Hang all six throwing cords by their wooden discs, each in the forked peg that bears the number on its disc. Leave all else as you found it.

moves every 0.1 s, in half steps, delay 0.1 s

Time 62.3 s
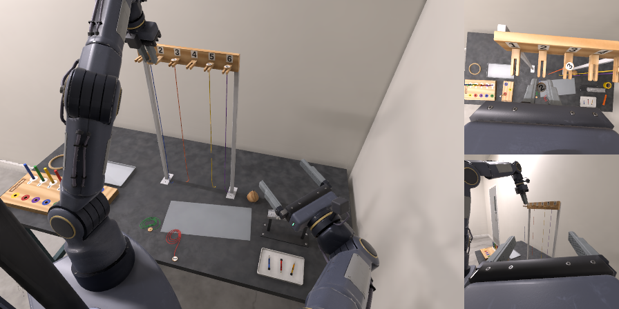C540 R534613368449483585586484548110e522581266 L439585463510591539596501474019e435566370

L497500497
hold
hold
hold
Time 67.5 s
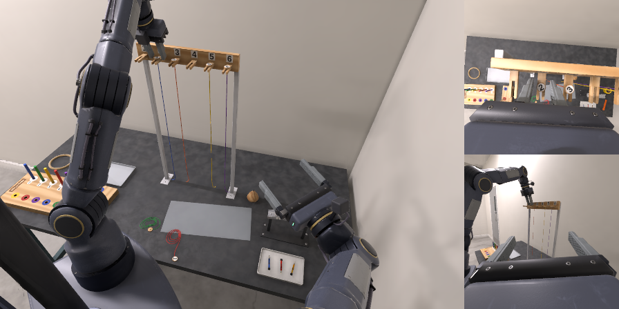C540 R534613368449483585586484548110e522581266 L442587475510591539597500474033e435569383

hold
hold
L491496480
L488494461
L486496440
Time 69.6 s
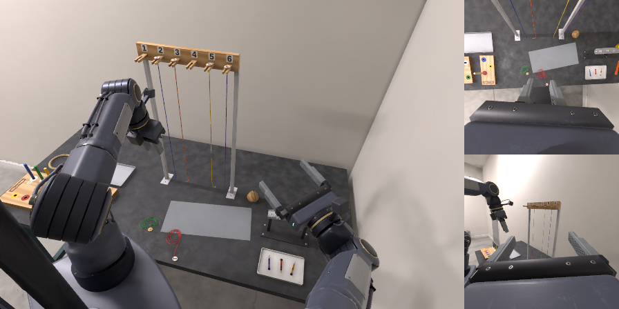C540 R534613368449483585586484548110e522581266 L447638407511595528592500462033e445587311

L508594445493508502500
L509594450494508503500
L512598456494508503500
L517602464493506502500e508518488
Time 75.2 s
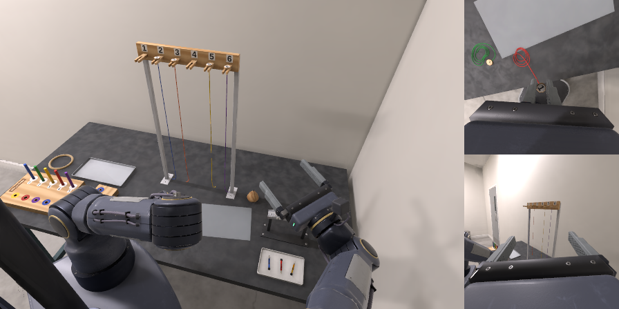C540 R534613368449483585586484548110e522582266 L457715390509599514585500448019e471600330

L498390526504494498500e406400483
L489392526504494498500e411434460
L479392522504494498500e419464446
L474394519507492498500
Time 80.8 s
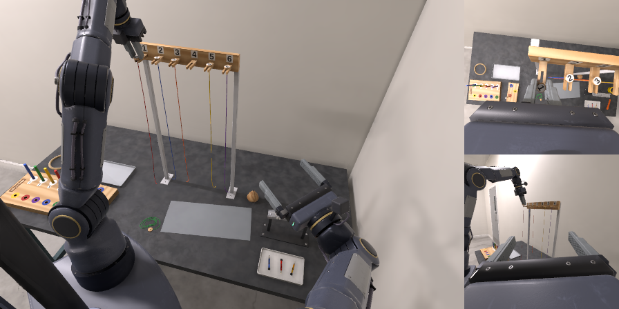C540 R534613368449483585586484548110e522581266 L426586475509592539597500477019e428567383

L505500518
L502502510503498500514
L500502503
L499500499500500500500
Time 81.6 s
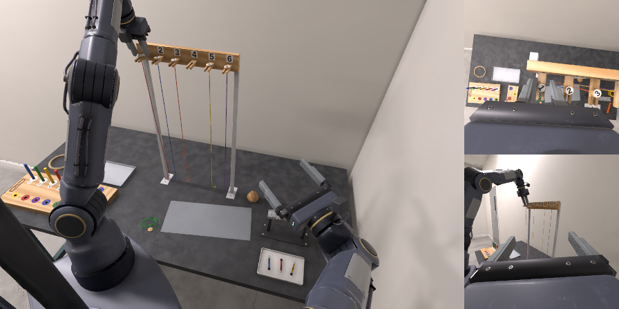C540 R534613368449483585586484548110e522581266 L427587479509591540597500478033e428568386

hold
hold
hold
hold
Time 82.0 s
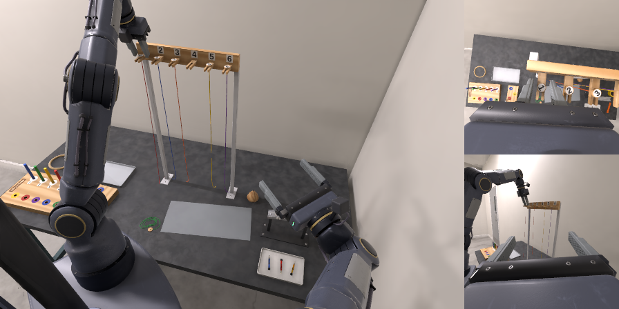C540 R534613368449483585586484548110e522581266 L427586479509591540597500478033e428568386

hold
hold
hold
hold
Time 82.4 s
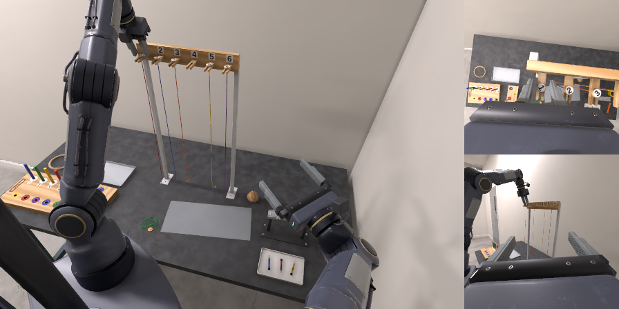C540 R534613368449483585586484548110e522581266 L427586479509591540597500478033e428568386

hold
hold
hold
hold
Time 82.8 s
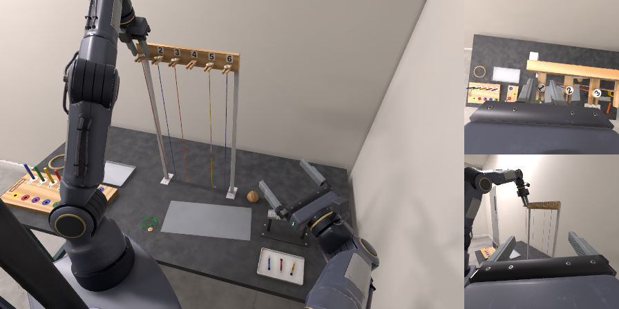C540 R534613368449483585586484548110e522581266 L427586479509591540597500478033e428568386

hold
hold
hold
hold
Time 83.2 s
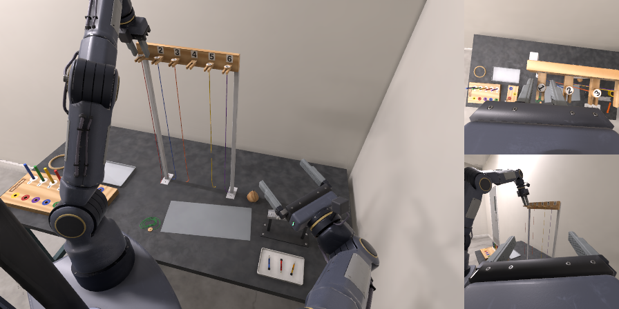C540 R534613368449483585586484548110e522581266 L427586479509591540597500478033e428568386

hold
hold
hold
hold
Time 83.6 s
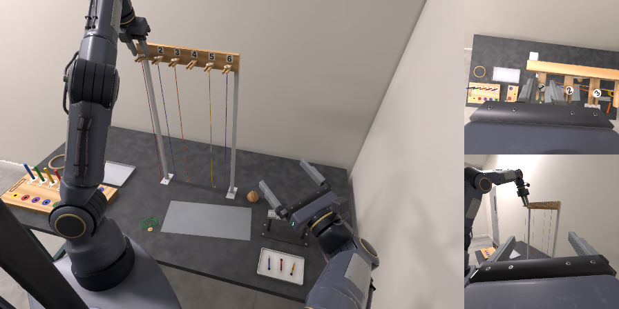C540 R534613368449483585586484548110e522581266 L427586479509591540597500478033e428568386

hold
hold
hold
hold
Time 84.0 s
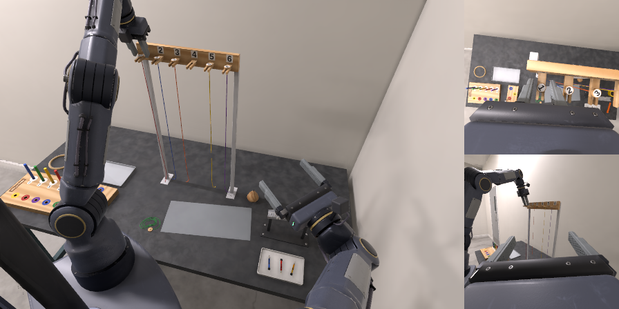C540 R534613368449483585586484548110e522581266 L427586479509591540597500478033e428568386

hold
hold
hold
hold
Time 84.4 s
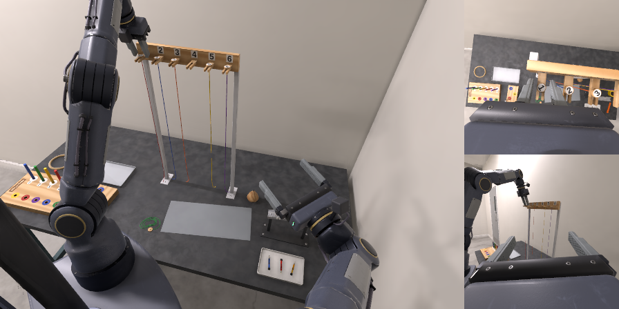C540 R534613368449483585586484548110e522581266 L427586479509591540597500478033e428568386

hold
hold
L498498496
L494496480
L488496461
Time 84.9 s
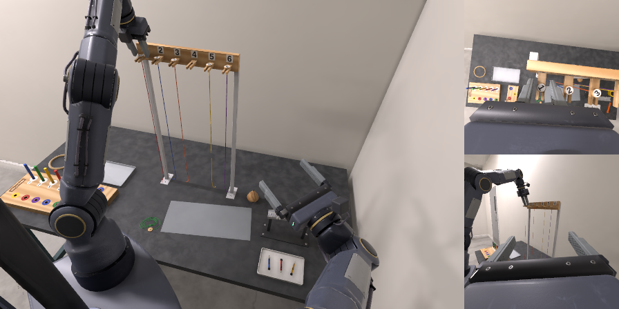C540 R534613368449483585586484548110e522581266 L427586479509591540597500478033e428567384

L484498438
L482506426
L484532416494494500500
L483560413489488503500
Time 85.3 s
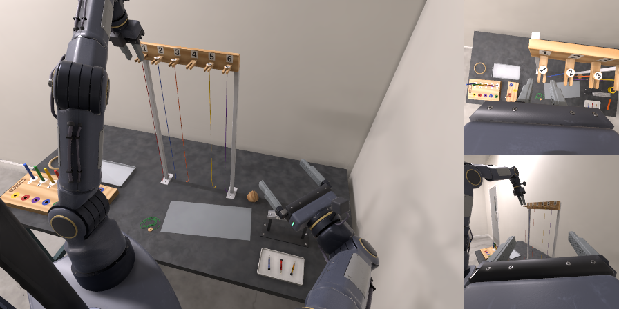C540 R534613368449483585586484548110e522581266 L424588466509591540598500478033e429564368

L488580420483486503500
L489590427479482505500
L490596432475480504500
L491596437476478502500e536516479
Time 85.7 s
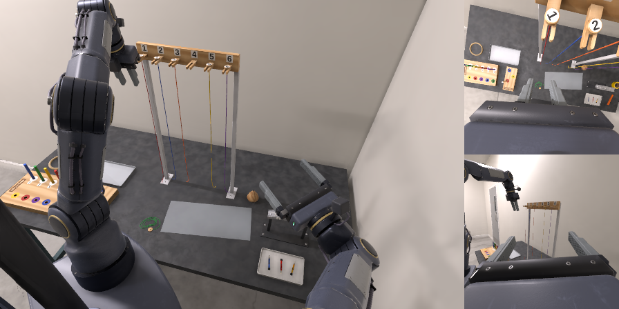C540 R534613368449483585586484548110e522581266 L422605449503596529599500490033e439567357

L490600441475476501500e545522496
L493602444472476501500e558528514
L494600453470476499500e562532534
L495602456470474497500e555534544
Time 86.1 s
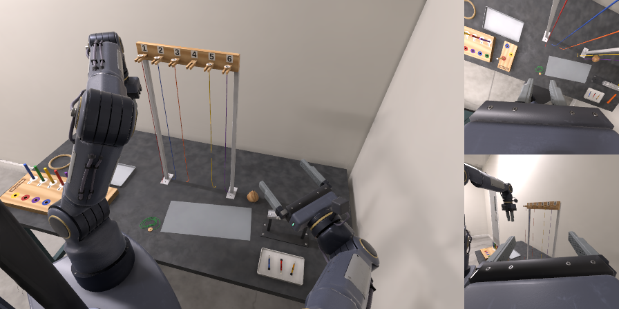C540 R534613368449483585586484548110e522581266 L421627437499600510600500507033e450572359

L495600462472474495500e552538555
L495600465471474492500e544538564
L495602468471474492500e540542574
L495602470473474491500e532544580
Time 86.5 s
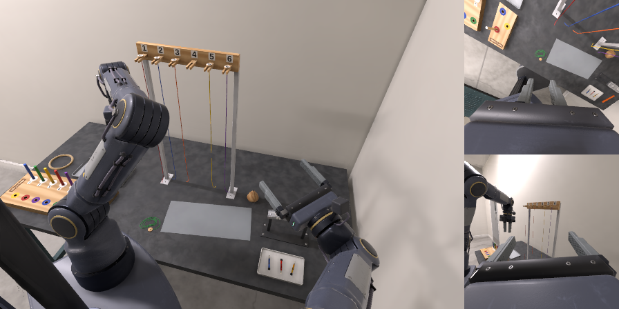C540 R534613368450483585586484548110e522581266 L420649429503599488597500526033e460581372

L495602473474474489500e528550587
L495604476474474489500e520556596
L495608479476474488500e503552596
L495606482477476486500e486544594
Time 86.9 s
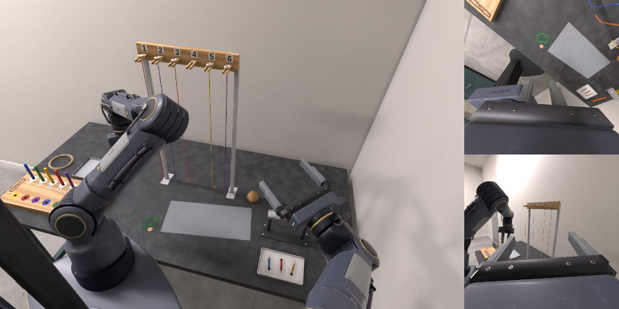C540 R534613368450483585586484548110e522581266 L420671424514595470590501544033e463591392

L495608482478476488500e476550598
L497604486481476488500e473558596
L497606489483478486500e470570596
L498604493485480486500e467578587
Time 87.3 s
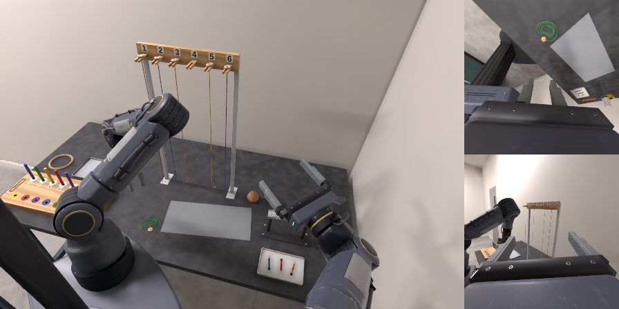C540 R534613368450483585586484548110e522581266 L419695420529587459580501559033e458604413

L497608494487482488500e464584582
L497606497490486490500e465588569
L499604499494488495500e475588553
L499594499498492496500e481580537
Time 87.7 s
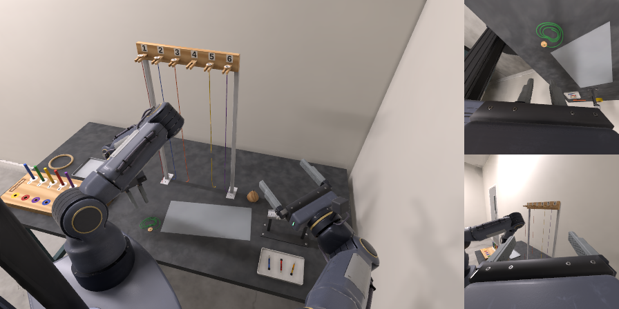C540 R534613368449483585586484548110e522581266 L419718420541579455573501569033e451623428

L499582499501496499500e488568524
L499566499
L499546499
L499532499
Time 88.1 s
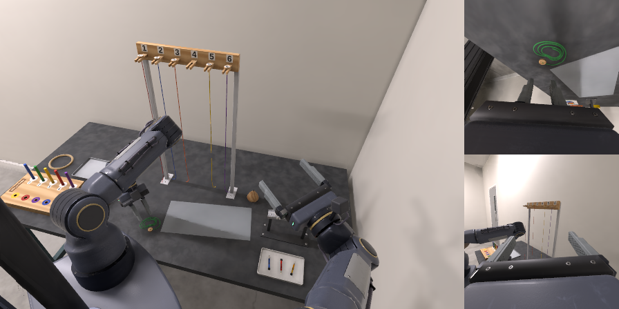C540 R534613368449483585586484548110e522581266 L419735419543579456571500570033e448635432

L499516499
hold
L499498499
hold
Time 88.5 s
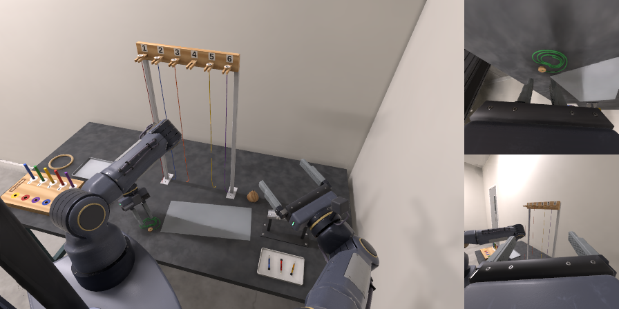C540 R534613368449483585586484548110e522581266 L419738419543579457571500570033e448637433

hold
hold
L500498500
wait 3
L505516491
L512534484
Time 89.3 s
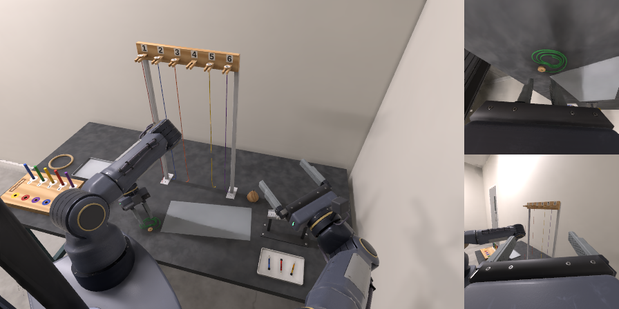C540 R534613368449483585586484548110e522581266 L420739419543579457571500570033e448637433

L515542484499498499500
L512540487e507536498
L507530490e508528497
L503518494e504516498
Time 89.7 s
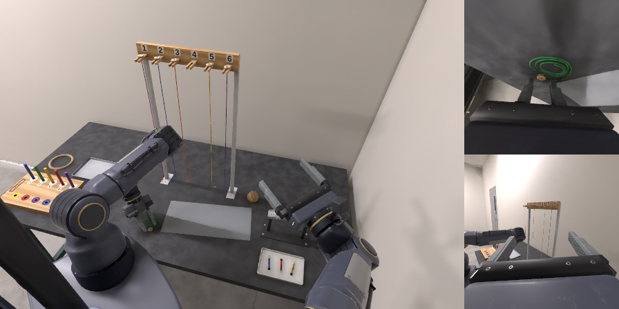C540 R534613368449483585586484548110e522581266 L422747416544578456570500571033e449644433

Le501506501
L499502499
hold
L499498499500500500483
hold
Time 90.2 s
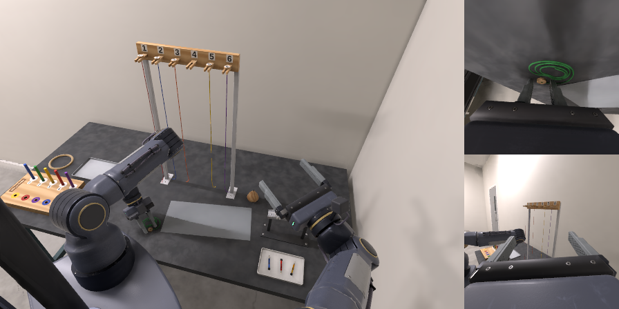C540 R534613368449483585586484548110e522581266 L423748416544579456570500571033e449645433

hold
hold
hold
hold
hold
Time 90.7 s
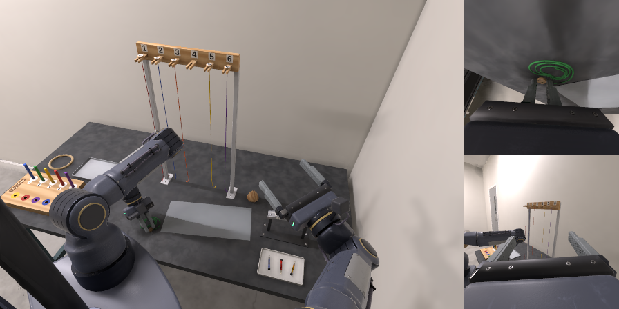C540 R534613368449483585586484548110e522581266 L423748416544579456570500571019e449645433

L500500500500500500496
hold
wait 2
L500484497
L499464499
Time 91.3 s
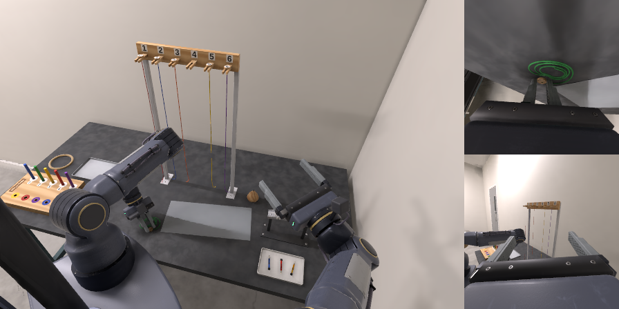C540 R534613368449483585586484548110e522581266 L423748416544579456570500571019e449644432

L500446500501504501500
L500436500503508503500
L501422499507514507500e539428465
L503408500515518514500e552412442
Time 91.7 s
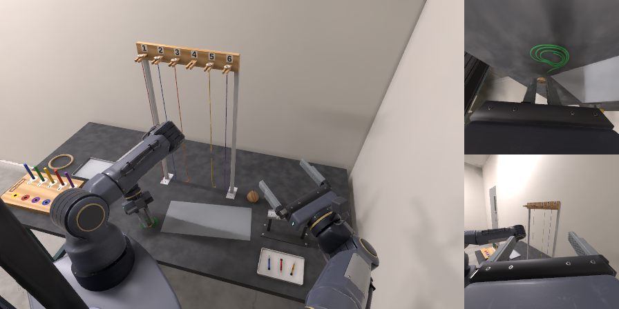C540 R534613368449483585586484548110e522581266 L423736416541580456573500568019e454631428

L504402501522524518500e563400419
L504398501526530519500e564396398
L504396504530534520500e560398378
L506396505535536522500e553408360
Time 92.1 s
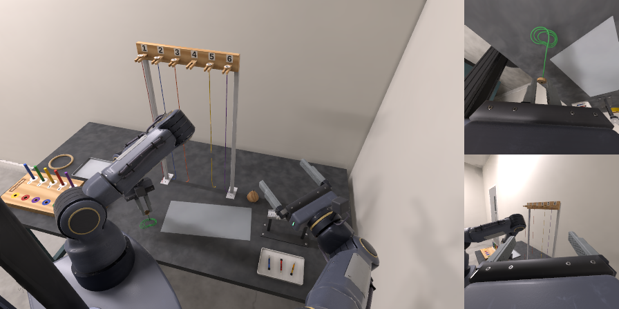C540 R534613368449483585586484548110e522581266 L424715417522591465585500553019e466610408

L509398508539536520500e545420345
L510398510542538517500e534434334
L510402510544538514500e519452331
L512404511547538511500e507466333
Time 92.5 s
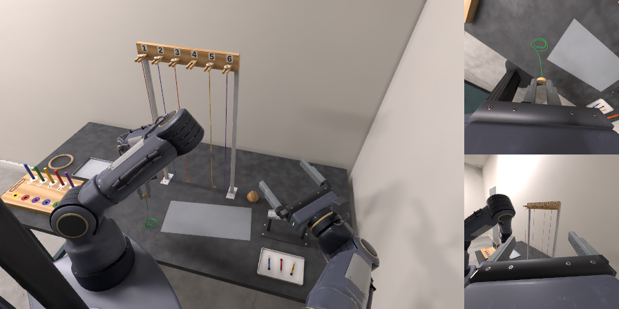C540 R534613368449483585586484548110e522581266 L426693419503599490596500529019e473595373

L513406512548536510500
L513406515550534509500
L516404518551534504500
L518404519552532500500
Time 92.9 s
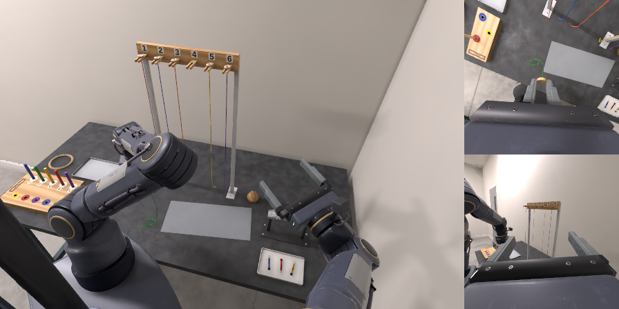C540 R534613368449483585586484548110e522581266 L429673421499597526600500503019e469591341

L519404521555530497500
L522406523555528494500
L525404526556524493500
L528398529559518490500
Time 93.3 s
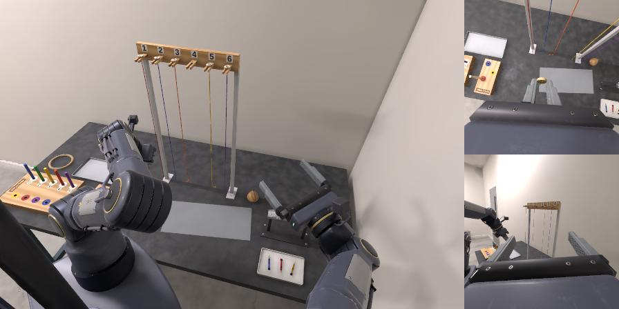C540 R534613367449483585586484548110e522582266 L434653426512579560598499481019e459593319

L531396532559510487500
L533394534559504487500
L538392536559500487500e502540466
L544390538559500484500e524544484
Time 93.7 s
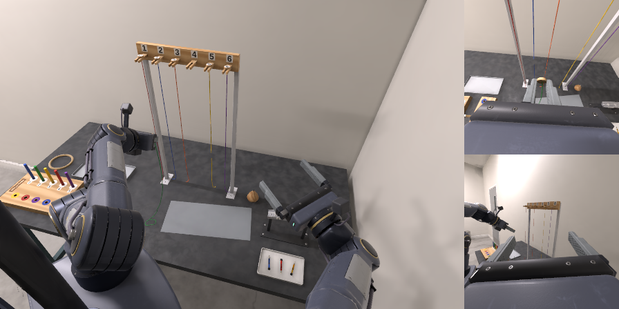C540 R534613368449483585586484548110e522582266 L441632432522547586597500475019e455599308

L545394540556500484500e554554510
L545398540553500487500e579570533
L551400545549502489500e591574555
L551408545542502490500
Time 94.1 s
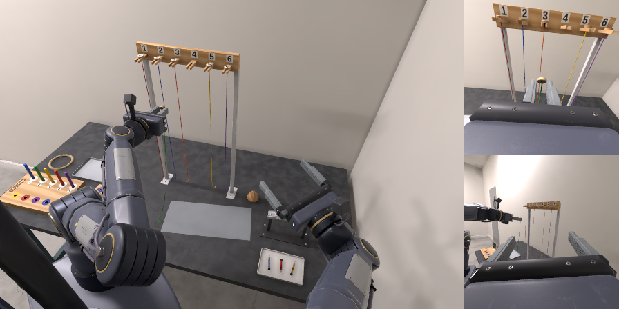C540 R535613368450483585586484548110e522581266 L452609440524507597597500475019e469612314

L551418545537500490500
L548428543529500492500
L541444536521502495500
L532456530513502498500
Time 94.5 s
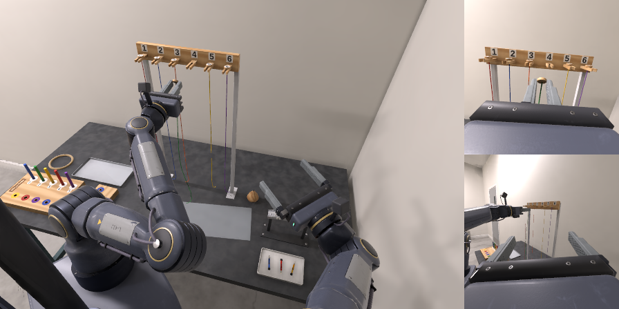C540 R535613368450483585586484548110e522581266 L463593450524483595597500475019e480621325

L522468523
L515476517501500499500
L504488507
L500496503
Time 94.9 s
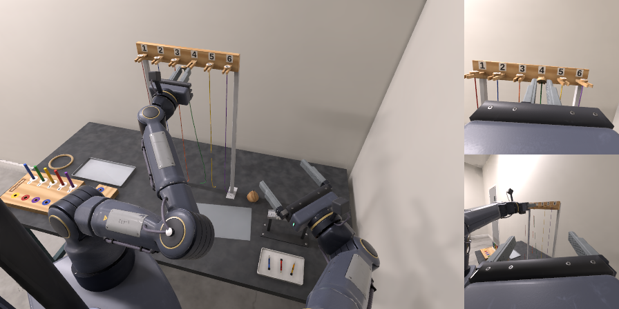C540 R534613368449483585586484548110e522581266 L468586454525479595597500475019e481619328

hold
hold
hold
hold
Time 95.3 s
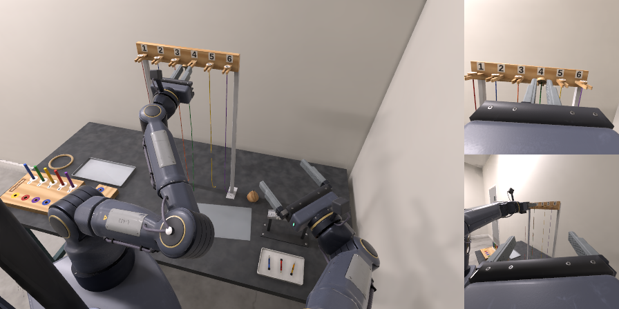C540 R534613368449483585586484548110e522581266 L468586454525479595597500475019e481619329

L494500500
L493500502
hold
hold
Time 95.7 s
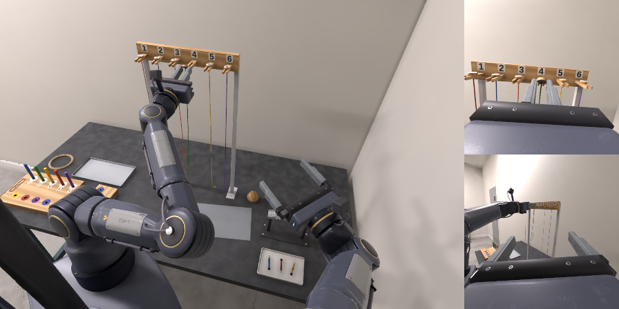C540 R534613368449483585586484548110e522581266 L467586454525479595597500475019e481619329

hold
hold
hold
hold
